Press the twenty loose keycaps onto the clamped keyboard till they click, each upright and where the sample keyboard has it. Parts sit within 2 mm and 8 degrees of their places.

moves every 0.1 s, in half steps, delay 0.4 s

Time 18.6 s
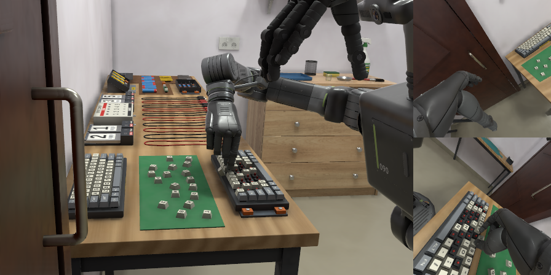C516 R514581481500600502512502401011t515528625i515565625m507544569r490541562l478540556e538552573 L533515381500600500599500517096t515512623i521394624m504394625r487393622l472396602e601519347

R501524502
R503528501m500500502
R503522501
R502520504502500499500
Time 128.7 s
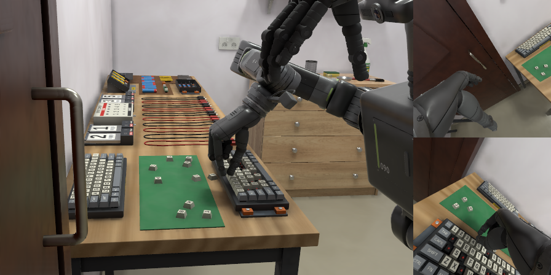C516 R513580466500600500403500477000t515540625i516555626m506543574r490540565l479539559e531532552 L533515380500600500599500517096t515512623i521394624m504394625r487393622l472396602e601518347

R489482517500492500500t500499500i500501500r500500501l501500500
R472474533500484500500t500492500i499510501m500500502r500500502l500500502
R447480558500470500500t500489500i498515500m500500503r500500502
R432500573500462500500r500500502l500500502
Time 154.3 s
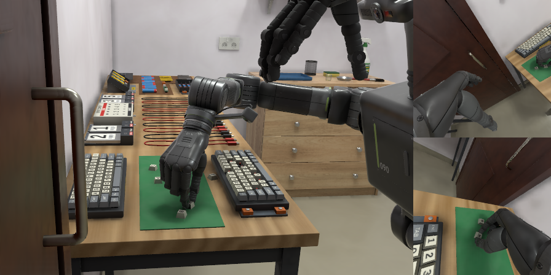C516 R494590448500600500457500410004t515533625i516559626m506544574r490540566l479539560e525552545 L533514381500600500599500517096t515512623i521394624m504394625r487393622l472396602e601518347

Rm500500497r500500497l500501498
R502494504
R502482504m500500498r499501498l500501499
R506476511500504500500
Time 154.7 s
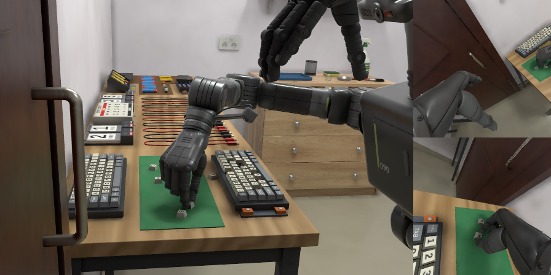C516 R494590448500600500457500410003t515534624i516558626m506544571r490540563l479539557e525552545 L533515381500600500599500517096t515512623i521394624m504394625r487393622l472396602e601518347

R518478525500512500500
R530482543500532500500
R539480556500558500500
R543478559500582500500e517454532
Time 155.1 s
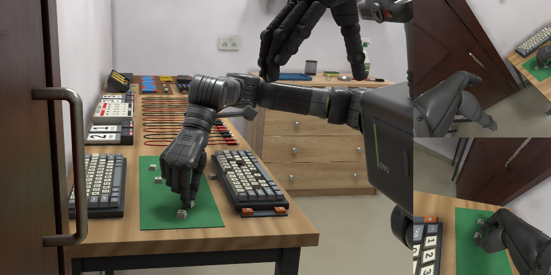C516 R494589448500600500457500410002t515534624i516558626m506544568r490541560l478540555e525551545 L533515381500600500599500517096t515512623i521394624m504394625r487393622l472396602e601518347

R540474553500598500500
R534474547500606500500
R531478545502608499500
R531484545502610499500e496450446
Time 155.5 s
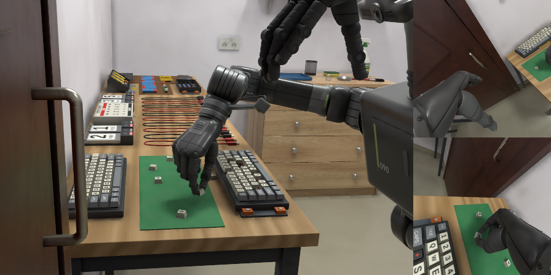C516 R499585457500600500433500426002t515534624i516558626m506544568r490541560l478541555e527548552 L533514381500600500599500517096t515512623i521394624m504394625r487393622l472396602e601518347

R532492542502608499500e504428436
R532494542502608499500e522396436
R532496542502608499500e537382430
R533496544502608499500e550382432
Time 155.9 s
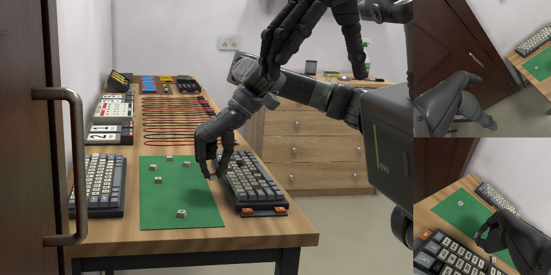C516 R506581466500600499401500487002t515534624i516558626m506544568r490541560l478541555e529538551 L533514381500600500599500517096t515512623i521394624m504394625r487393622l472396602e601519347

R533500548502608499500e554398435
R537496555502606499500e552418449
R544496560501600497500e536450478
R542498557501578497500e518478504
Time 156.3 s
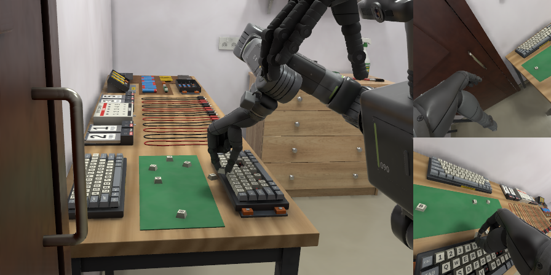C516 R512580474500600499418500557002t515534624i516558626m506544568r490541560l478541555e532520539 L533515381500600500599500517096t515512623i521394624m504394625r487393622l472396602e601518347

R534502547499548498500
R524504532499522498500
hold
R505498504
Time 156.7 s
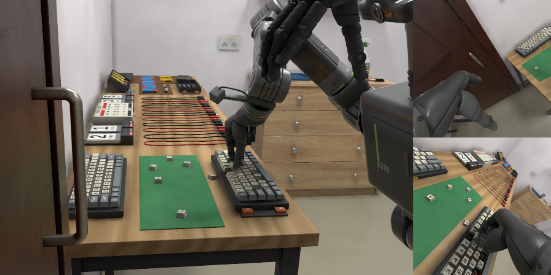C516 R519580485499600500473500596002t515534624i516558626m506544568r490541560l478541555e542504531 L533515380500600500599500517096t515512623i521394624m504394625r487393622l472396602e601518347

hold
hold
R502502504t501505499i501495498
R505506504t500502500i500498500
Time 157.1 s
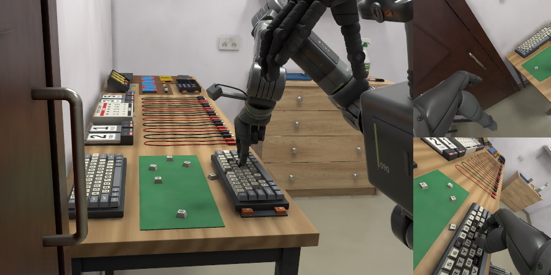C516 R523581490500600500488500599002t515534624i516558626m506544568r490541560l478541555e543503534 L533515381500600500599500517096t515512623i521394624m504394625r487393622l472396602e601518347

Rt500499500i500501500
Ri500501500
Rt500498500i500502500
R501500502t500498500i500503500
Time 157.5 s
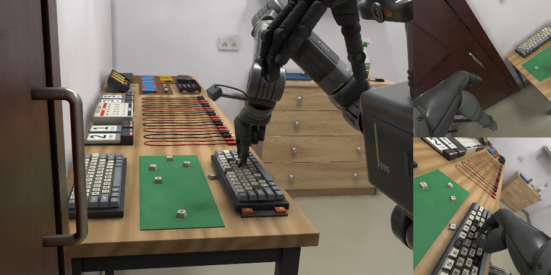C516 R523581490500600500488500599003t515534625i516558626m506544568r490541560l478541555e543503534 L533515381500600500599500517096t515512623i521394624m504394625r487393622l472396602e601518347

Rt500494500i499506500m500500501r500500501l500500501
Rt500493499i499505499m500499503r500500502l500499502
Rt500493499m500499504r500501503l501498503
Rt500495500m500499503r500501503l501499503
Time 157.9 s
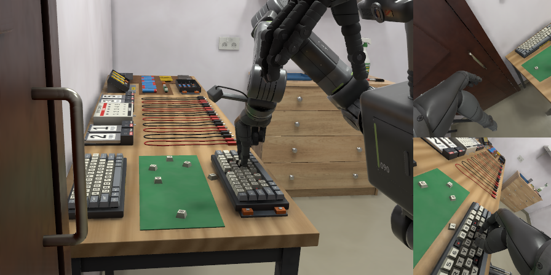C516 R523582491500600500488500599005t515532625i516561626m507544568r490541560l478541555e543503534 L533515381500600500599500517096t515512623i521394624m504394625r487393622l472396602e601518347

R504494498497500499500t500500501m500500502r500500502
R504486491493500499500t500503500m500500502r500500502l500500502
R505484484488500499500t500504500
R506490481486500499500i500499500r500499501
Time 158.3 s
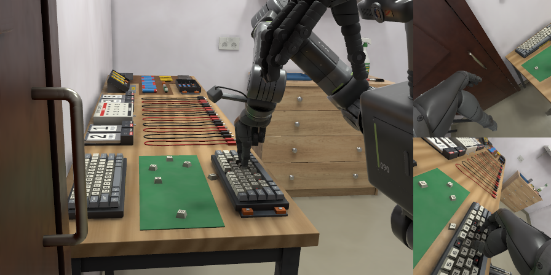C516 R523582490500600500488500599014t515525624i515565625m507543571r490541563l478539557e543503534 L533515381500600500599500517096t515512623i521394624m504394625r487393622l472396602e601518347

R506500486488500499500r500499501
R503510494
R502520499
R501528502
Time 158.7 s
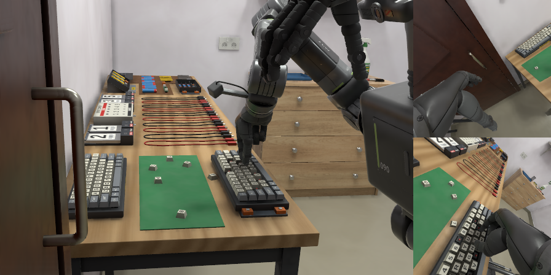C516 R524580488501600494488506599012t515528624i515566625m507543573r490541565l478539559e543503535 L533515381500600500599500517096t515512623i521394624m504394625r487393622l472396602e601518347

R501532502
Ri500502501
R501520497
R500502496i499505502
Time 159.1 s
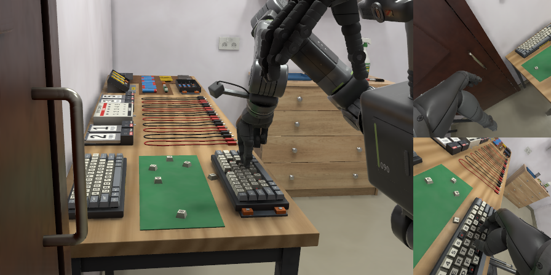C516 R524581486500600491488509599010t515528624i515564625m507543573r490540566l478539560e543504536 L533514381500600500599500517096t515512623i521394624m504394625r487393622l472396602e601518347

R500486496i499505503
R500474500i499504502
R502470504
R505478504i500498499
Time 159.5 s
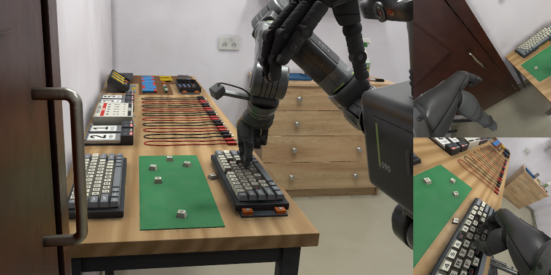C516 R524582487500600492488508599010t515528624i516563624m507543574r490540566l478539560e542504535 L533515381500600500599500517096t515512623i521394624m504394625r487393622l472396602e601518347

R504490503
hold
hold
R483490511502486499500
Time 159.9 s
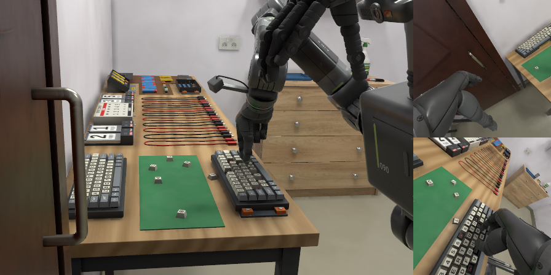C516 R524578486501600491488509599012t515529624i515567626m507543574r490540566l478539560e544503536 L533514381500600500599500517096t515512623i521394624m504394625r487393622l472396602e601518347

R463480524503468501500
R432482543504444503500e506510549
R408492556506422503500e506520570
R395508566507412505500e502534585
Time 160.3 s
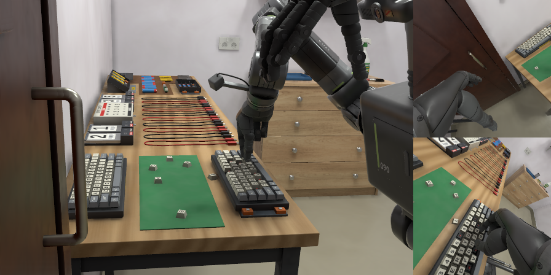C516 R524577486501600491487509599011t515528624i515566625m507543574r490540566l478539560e544503537 L533515381500600500599500517096t515512623i521394624m504394625r487393622l472396602e601518347

R395520566507412505500e504542591
R409536558506422506500
R425546547504436507500
R453546530501458506500
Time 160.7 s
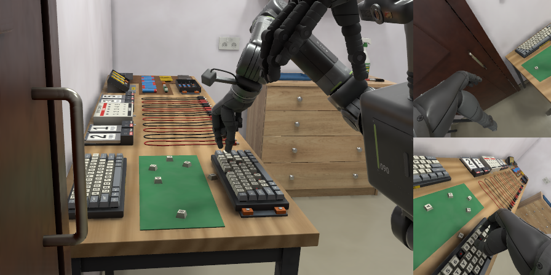C516 R509575494503600495448506585011t515528624i515566625m507543574r490540566l478539560e545505546 L533515381500600500599500517096t515512623i521394624m504394625r487393622l472396602e601519347

R476540515500478504500
R493524504
hold
hold
